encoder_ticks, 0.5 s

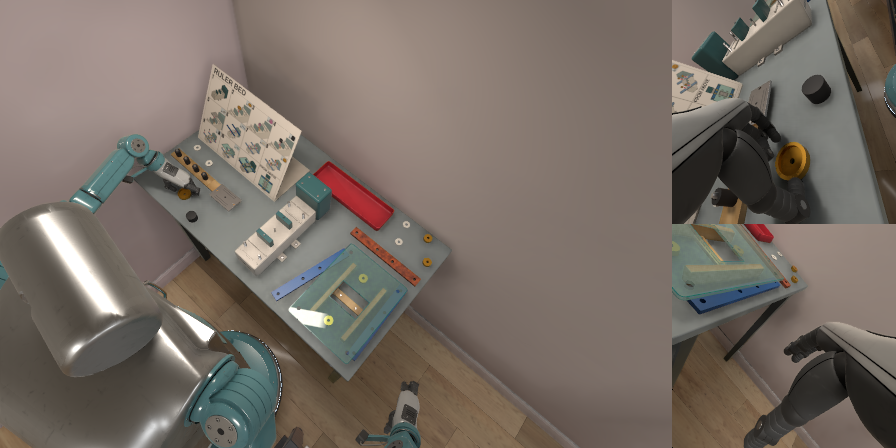R joints -40 27 55 115 69 -65 -31, 224 -535 72, 0 0 -100, 100 0 0, 96, tips 15 -12 123, 21 106 124, 4 106 125. L joints 27 36 -7 69 72 -84 -80, 462 361 8, -1 0 -100, -31 95 0, 34, tips 15 -13 110, 15 -81 110, 6 -43 74. Torso joints 344. Base. Camera 111 -334 1120, 41 16 -90, 49 -87 7
1598,2357,2670,3353,2830,1309,1693,96,15,-12,123,21,106,124,4,106,125,2351,2458,1973,2838,2871,1093,1133,34,15,-13,110,15,-81,110,6,-43,74,344,0,0,2048

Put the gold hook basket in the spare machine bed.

1599,2358,2669,3355,2828,1308,1696,96,15,-12,123,21,106,124,4,106,125,2356,2447,1967,2802,2866,1109,1107,32,16,-16,108,16,-78,109,6,-43,74,344,0,0,2048
